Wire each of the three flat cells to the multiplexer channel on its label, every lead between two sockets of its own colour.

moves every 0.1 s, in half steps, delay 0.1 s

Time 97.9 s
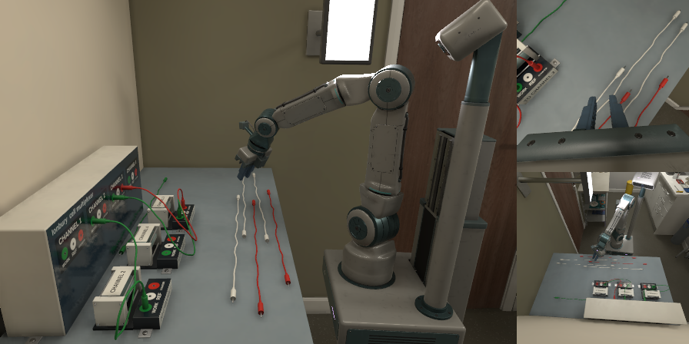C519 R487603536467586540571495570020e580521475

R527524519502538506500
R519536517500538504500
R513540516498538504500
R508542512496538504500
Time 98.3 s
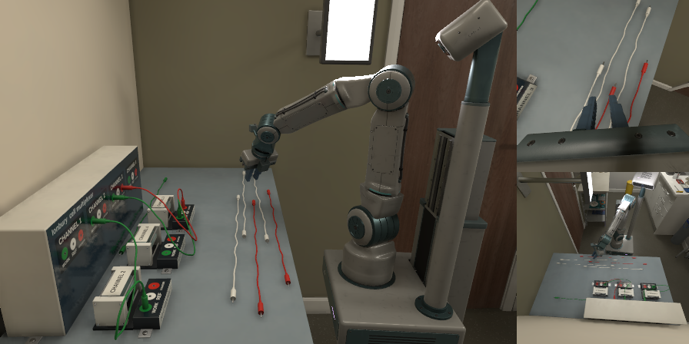C519 R493607540478584549588496547020e578521474

R506542510494538504500
R504540510492538502500
R504538510490534500500
R504532506492528500500
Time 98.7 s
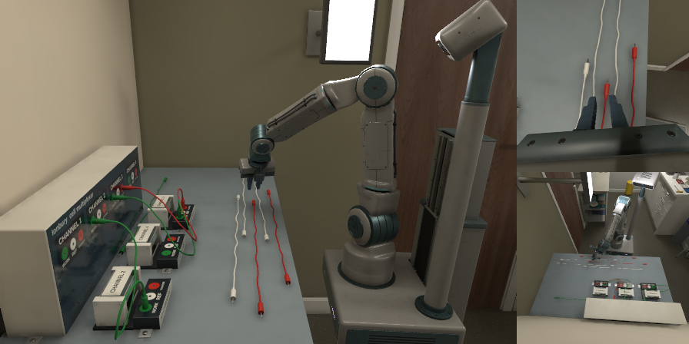C519 R495616543490586550598500520020e572522485

R502524504494520500500
R502512500496510500500
R500504500
hold
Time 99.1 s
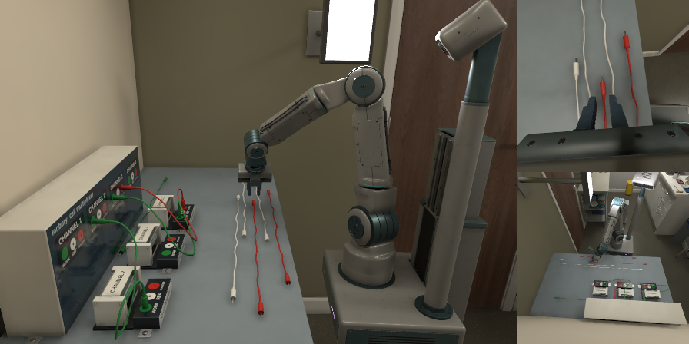C519 R495621544497588547600500505020e569523493

hold
R500518512
R499534524
R497544530e480512553
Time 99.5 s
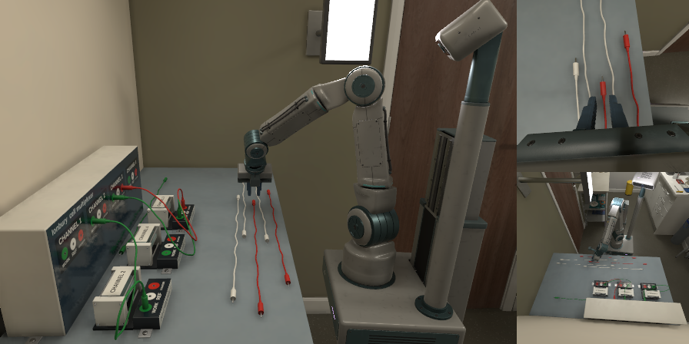C519 R495622544497588547600500505020e568523495

R497542526
R499534518
R498524510500500500496
R500514506
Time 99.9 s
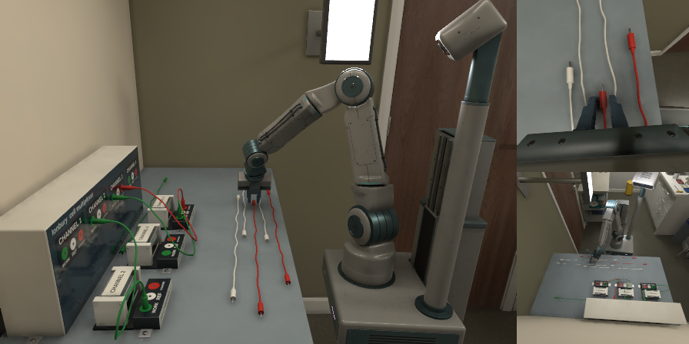C519 R495631550497588547600500505020e564525504

R500506504
R500502502
hold
R500500500500500500484
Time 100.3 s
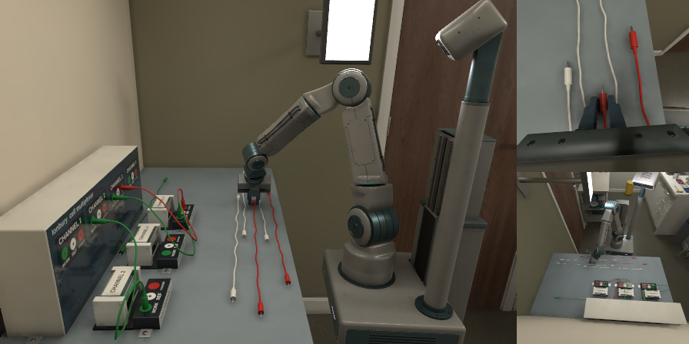C519 R495633551497588547600500505016e563526506

hold
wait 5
R500498500
R498490500
R494476498
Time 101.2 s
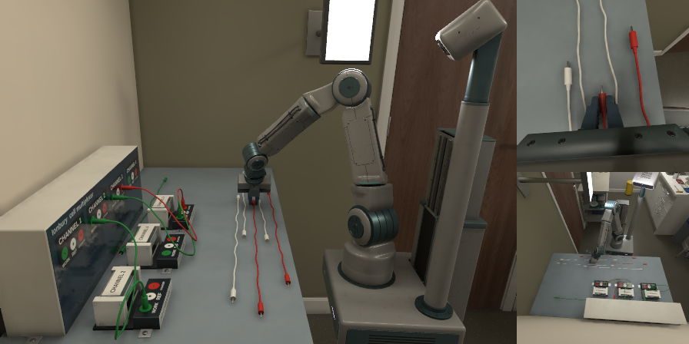C519 R495633551497588547600500505011e563526506

R490462496
R486450496
R488456496
R494478498
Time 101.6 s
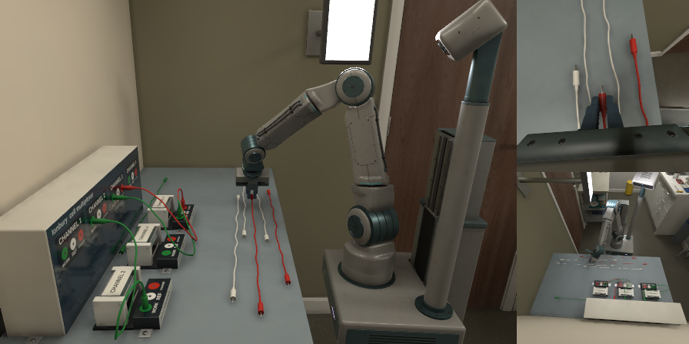C519 R493625550497588547600500505011e565524502

hold
hold
hold
hold
R494482498500490500500
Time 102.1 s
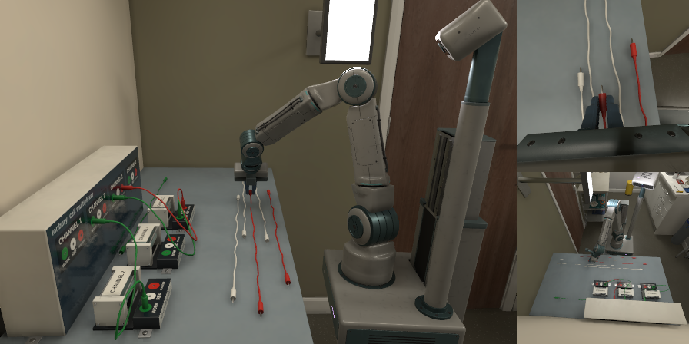C519 R492622550497588547600500505011e566524501

R484464497500480500500
R468454487500472500500
R447456482498466500500
R435460476498462500500
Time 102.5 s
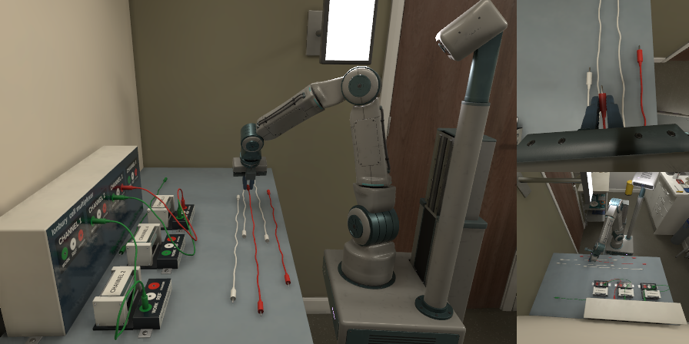C519 R488616549491588546598500518011e568523497

R431464474500460500500
R431464472500460500500e493506520
R433462468500460500500e493506524
R439456466500462500500
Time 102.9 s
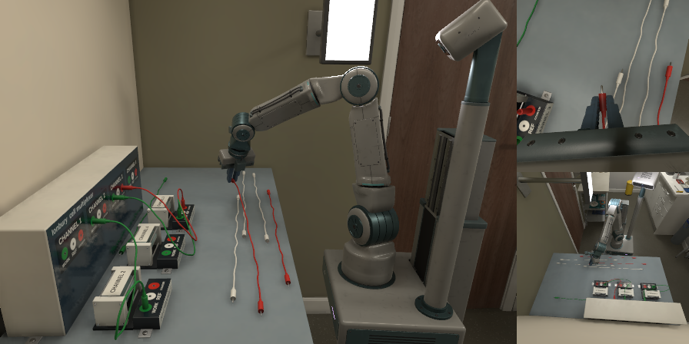C519 R474608543479589541589500545011e566524500

R441454464500462500500
R439456464500460500500
R437460466500460500500
R433464468500460500500
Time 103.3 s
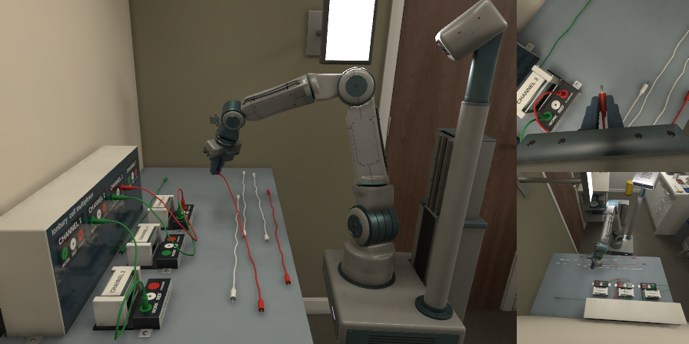C519 R461598536468589534572500569011e564525504

R429470472498460500500
R425474474498460500500
R423478477500462500500e450536556
R423480475500462500500e444540554
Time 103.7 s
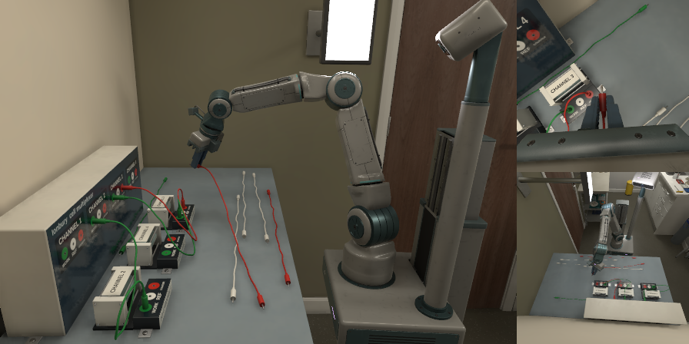C519 R446591530460589522549500587011e557530513

R423484479500462500500e437544546
R421490479500460502500
R421500479500460502500
R423514481500462500500
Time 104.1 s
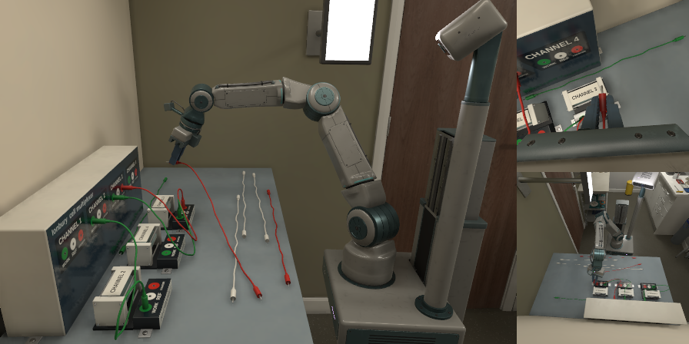C519 R429588525455589510522500598011e543539524

R429526484500466500500
R442536490500476502500
R458536495500486502500
R478522497
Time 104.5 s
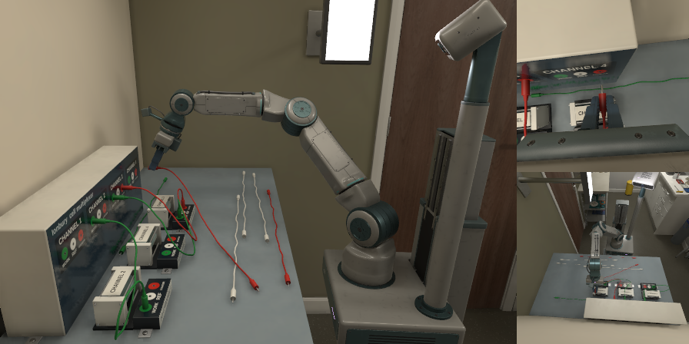C519 R414593522454589498497500600011e529551528

hold
R502500500
hold
hold
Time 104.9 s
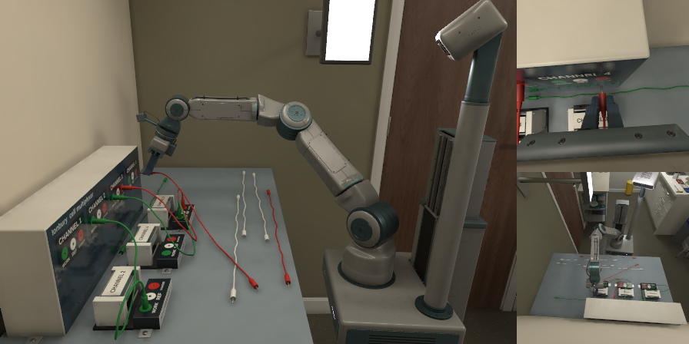C519 R411596522454589497495500600011e526553528

hold
hold
R500498500
R496496500
R492494500
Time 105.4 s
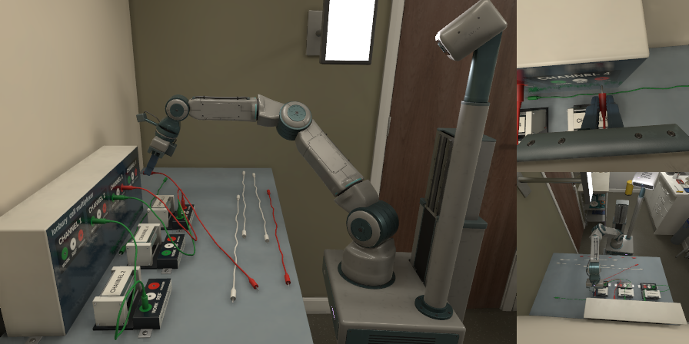C519 R411596522454589497495500600011e526553528

R490496500
R488498500
R488500500
R488500500
